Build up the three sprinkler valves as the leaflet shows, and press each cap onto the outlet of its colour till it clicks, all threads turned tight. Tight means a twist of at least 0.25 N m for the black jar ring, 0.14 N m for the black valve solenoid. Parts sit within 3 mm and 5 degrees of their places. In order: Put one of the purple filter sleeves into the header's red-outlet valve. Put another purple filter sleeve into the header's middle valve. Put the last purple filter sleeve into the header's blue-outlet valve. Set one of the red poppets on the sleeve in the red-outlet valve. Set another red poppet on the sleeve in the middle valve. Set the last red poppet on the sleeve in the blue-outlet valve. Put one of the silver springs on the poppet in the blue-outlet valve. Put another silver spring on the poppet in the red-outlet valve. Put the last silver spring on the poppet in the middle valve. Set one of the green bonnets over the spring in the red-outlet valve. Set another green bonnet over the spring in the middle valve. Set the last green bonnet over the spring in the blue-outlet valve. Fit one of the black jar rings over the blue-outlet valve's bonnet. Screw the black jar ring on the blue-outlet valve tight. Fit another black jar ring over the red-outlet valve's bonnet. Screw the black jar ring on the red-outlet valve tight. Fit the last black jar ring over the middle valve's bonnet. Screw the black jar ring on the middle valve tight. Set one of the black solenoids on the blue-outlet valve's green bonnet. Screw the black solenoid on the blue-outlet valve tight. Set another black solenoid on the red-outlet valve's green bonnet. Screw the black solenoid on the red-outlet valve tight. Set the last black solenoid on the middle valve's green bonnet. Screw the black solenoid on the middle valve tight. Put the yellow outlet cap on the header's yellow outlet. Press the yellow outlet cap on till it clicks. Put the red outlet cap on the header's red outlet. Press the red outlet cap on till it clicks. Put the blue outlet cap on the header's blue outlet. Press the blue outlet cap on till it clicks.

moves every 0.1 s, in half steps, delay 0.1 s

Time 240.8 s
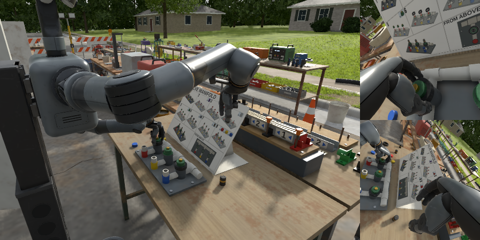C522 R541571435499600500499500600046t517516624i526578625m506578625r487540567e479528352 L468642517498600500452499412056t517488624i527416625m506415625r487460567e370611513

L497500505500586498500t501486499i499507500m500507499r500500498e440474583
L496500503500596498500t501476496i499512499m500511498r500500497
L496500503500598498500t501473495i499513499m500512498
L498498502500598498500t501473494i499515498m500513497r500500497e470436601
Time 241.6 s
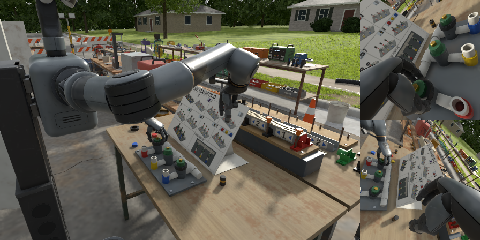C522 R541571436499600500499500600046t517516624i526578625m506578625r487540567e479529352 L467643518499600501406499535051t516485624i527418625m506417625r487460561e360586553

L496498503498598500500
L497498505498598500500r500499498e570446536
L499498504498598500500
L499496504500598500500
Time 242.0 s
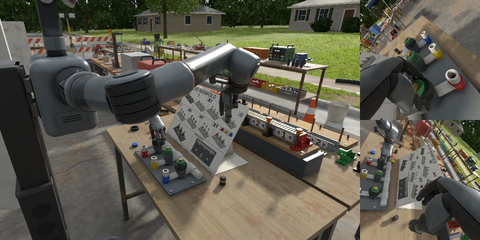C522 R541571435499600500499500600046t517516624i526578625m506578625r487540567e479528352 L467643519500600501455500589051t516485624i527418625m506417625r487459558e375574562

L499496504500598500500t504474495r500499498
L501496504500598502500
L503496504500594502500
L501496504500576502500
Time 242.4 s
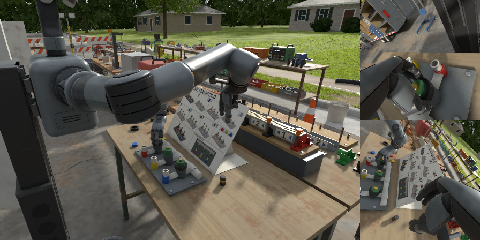C522 R541571436499600500499500600046t517516624i526578625m506578625r487540567e479528352 L467643520500600500526500596051t517485624i527418625m506417625r487458556e394573559

L501496504502554500500
L501496504502528500500
L499496504500510500500
hold
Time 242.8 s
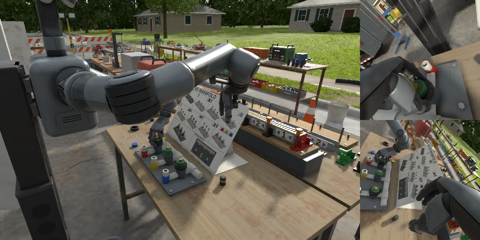C522 R541571435499600500499500600046t517516624i526578625m506578625r487540567e479528352 L468643520500600500551500586051t517485624i527418625m506417625r487458556e401572556

hold
Lt503480497i499511499m500511498r500499500
L499496504502496500500t501493500i500504500m500504500r500499500
Lt500501500i500499500m500499500r500501500
Lt500501500i500499500m500499500r500501500
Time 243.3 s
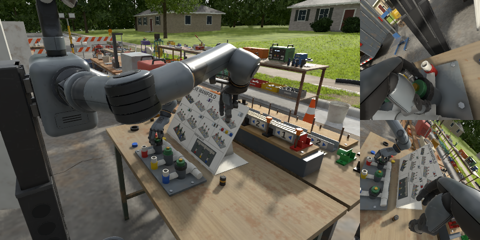C522 R541571436499600500499500600046t517516624i526578625m506578625r487540567e479528352 L467643520500600500550500586053t516486624i527417625m506416625r486457556e400572556

Lt501502500i500498500m500499500
L500498502500494500500t500502500i500498500m500499500
L500500502500476500500t500507500i500495500m500496500r500500502
L498500500500454500500t500509500i501492500m500493499r500501505
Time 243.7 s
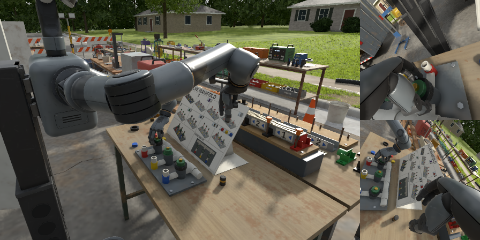C522 R541571436499600500499500600046t517516624i526578625m506578625r487540567e479528352 L467643520500600500547500588058t516488624i527414625m506413625r487458556e399572557

L496500499498426500500i500495500m500493499r500502506
L495500497498402498500i500499500m500498500r500502506e410502527
L494500499500392498500i500503500m500502500r500500505
L495500497500392500500m500504500r500500504
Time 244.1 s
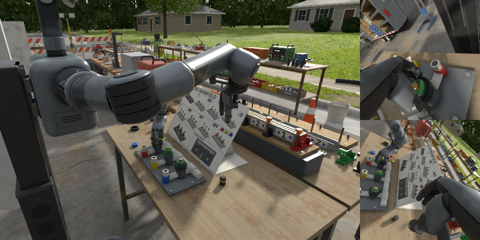C522 R541571436499600500499500600046t517516624i526578625m506578625r487540567e479529352 L467643520500600501487499599072t516496624i528409625m506407625r487460563e381573562

L497500494500394500500
L499500494500398498500e418524487
L501500494497400496500
L501498494499400496500
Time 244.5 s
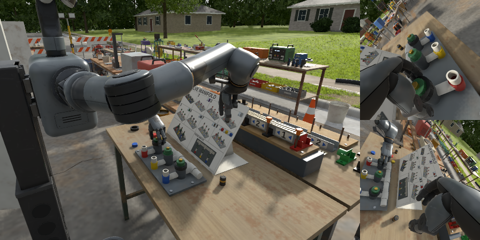C522 R541571436499600500499500600046t517516624i526578625m506578625r487540567e479529352 L466643519498600500421499561069t516496624i527411625m506410624r487460566e364578560

L501498494500398498500
L503500495502394500500
L506500497502390500500t500499500
L506500499502388500500
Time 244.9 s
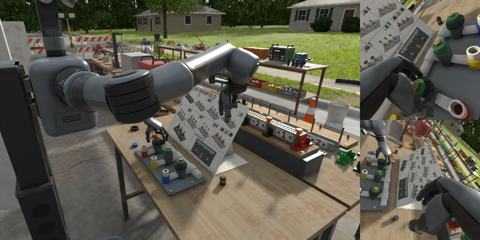C522 R541571436499600500499500600046t517516624i526578625m506578625r487540567e479529352 L467643518499600499401499487069t516496624i527411625m506410624r487460566e358598540

L504500499502388500500
L504502497502390502500
L504500497502404502500
L504500497502428502500
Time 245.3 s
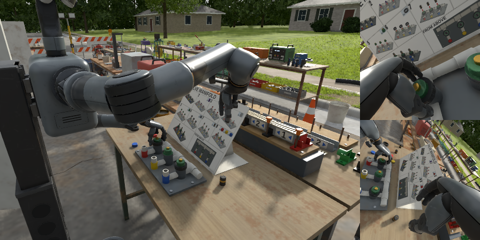C522 R541571436499600500499500600046t517516624i526578625m506578625r487540567e479528352 L468643518499600499442498418069t516496624i527411625m506410624r487460566e369611517

L502500498502456502500
hold
L500500500500496500500
hold
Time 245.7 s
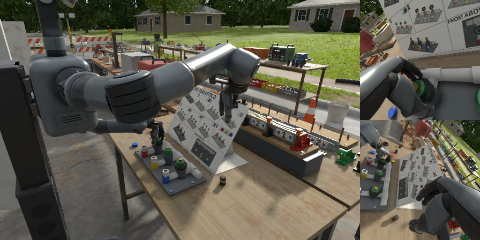C522 R541571436499600500499500600046t517516624i526578625m506578625r487540567e479528352 L468643517499600500467499406069t516496624i527411625m506410624r487460566e373612511

Lt500501500
Lt500497500i500504500m500505500
hold
L500500500500498500500i500504500m500505500
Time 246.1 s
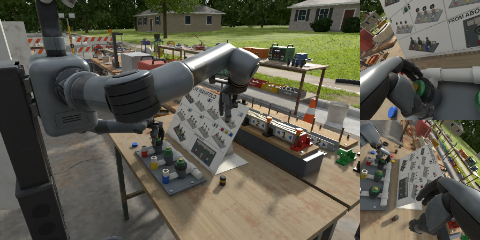C522 R541571436499600500499500600046t517516624i526578625m506578625r487540567e479528352 L468643517499600500467499406066t516495624i527413625m506413624r487460566e373612511

Lt500497500i500504500m500505500
L500498500500502500500t500497500i500504500m500505500
Lt500497500i500505500m500505500
L500500500t500496500i500505500m500499500
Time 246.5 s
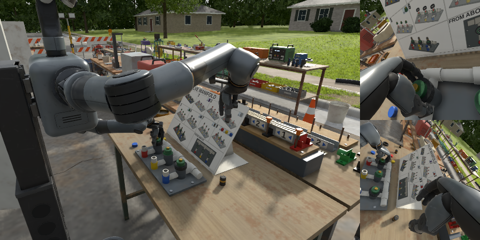C522 R541571436499600500499500600046t517516624i526578625m506578625r487540567e479528352 L468643518499600500467499406058t517491624i527417625m506417625r487460566e373612511

Li500499500m500499500
L498500498500514500500t500501500i500500499m500501500
L498500498500534500500t501491499i500505499m500507499r500500499e474494535
L498500500500558500500t501481498i499511499m500511498r500500497
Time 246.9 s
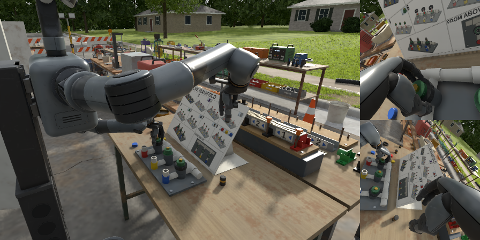C522 R541571436499600500499500600046t517516624i526578625m506578625r487540567e479529352 L468643517499600500460499409056t517490624i527418624m506417625r487460566e371611515

L498498500500580500500t502474496i499514499m500514497
L496498499500592500500r500500497e442462589
L496498499500598498500t502474495i499515498m500515497r500500497
L496498501500598498500i499516498
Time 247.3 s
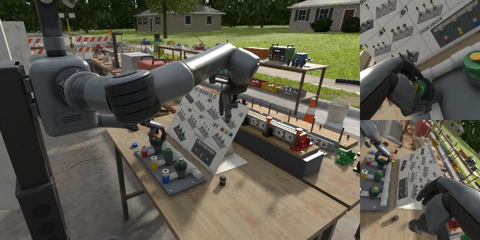C522 R541571436499600500499500600046t517516624i526578625m506578625r487540567e479528352 L468643518498600501414499449051t517486624i527419625m506419625r487460563e360603533

L494496501500596500500t501475495r500500497
L494496501498598500500r500500497
L496498501498598500500
L494498503498598500500
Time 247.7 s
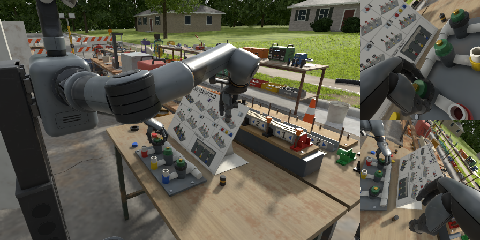C522 R541571436499600500499500600046t517516624i526578625m506578625r487540567e479528352 L467643518499600501402499521051t516486624i527419625m506418625r487460559e360587553

L494498503498598500500m500516496r500499499
L497498505500596502500
L497496507500596502500
L497496507498598500500t503476496r500499499
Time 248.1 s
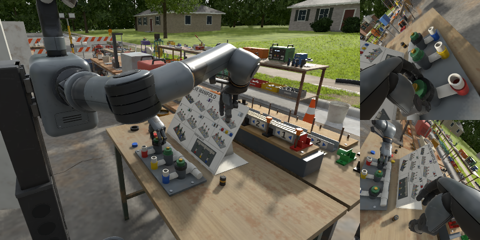C522 R541571435499600500499500600046t517516624i526578625m506578625r487540567e479528352 L467643519500600501441499581051t516486624i527419625m506418625r487459558e374572564

L499496506498600500500
L499496506500598502500
L501496506502598502500r500499499
L501496506502584502500
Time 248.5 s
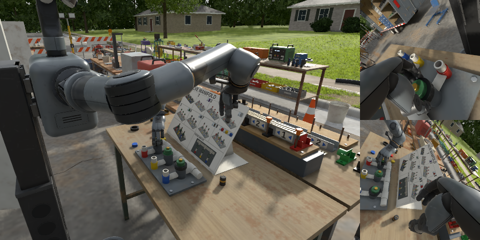C522 R541571436499600500499500600046t517516624i526578625m506578625r487540567e479528352 L467644519501600500512500599051t516486624i527419625m506418625r487458557e393571560

L501496506500564502500t504475495
L501496506500540500500
L501496506502518500500
hold
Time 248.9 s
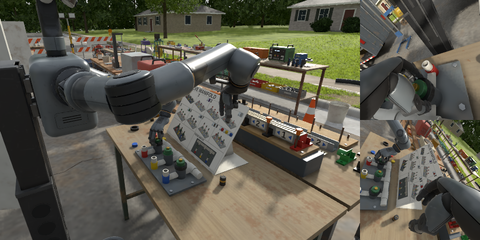C522 R541571435499600500499500600046t517516624i526578625m506578625r487540567e479528352 L468644519501600499550501587051t516486624i527419625m506419625r486458556e401571557

hold
Lt503476496i499515498m500515496
Lt501489499i499507500m500507499
Lt500501500i500499500m500500501
L501496506502498500500m500499500
Lt500502500i500499500m500499500
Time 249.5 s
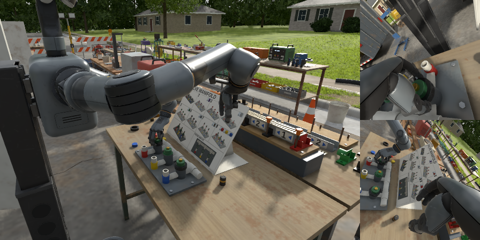C522 R541571436499600500499500600046t517516624i526578625m506578625r487540567e479528352 L468643519501600500551500586054t516487624i527417625m506417626r486458556e401571557

L499498504500498502500t500502500i500499500m500499499
L499498504500494502500t500504500i500498500m500498499
L500498502500478500500t500509500i501492500m500493499r500501504
L498498500500456500500t500507500i501492500m500493499r500501505
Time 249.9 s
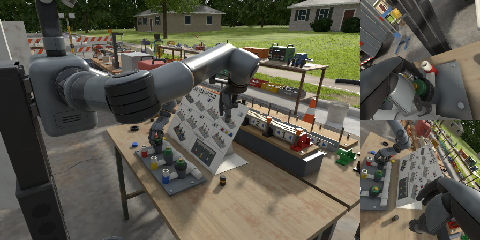C522 R541571436499600500499500600046t517516624i526578625m506578625r487540567e479528352 L467643520500600500549500587058t516489624i527415625m506414625r486458556e401571557

L496500501500426500500i500496500m500495500r500500506
L496500499500402500500i500501500m500501500r500501506e412502527
L494500499498392500500r500501505
L496500499500392500500
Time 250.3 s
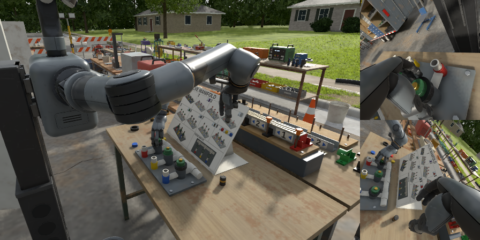C522 R541571436499600500499500600046t517516624i526578625m506578625r487540567e479529352 L467643520500600501488499599070t516496624i528410625m506409625r487459564e382572563

L497502496500396500500t501500500e411514501
L499500494500398498500r500500501e413540480
L501498494500400498500e421562460
L501500494500400498500
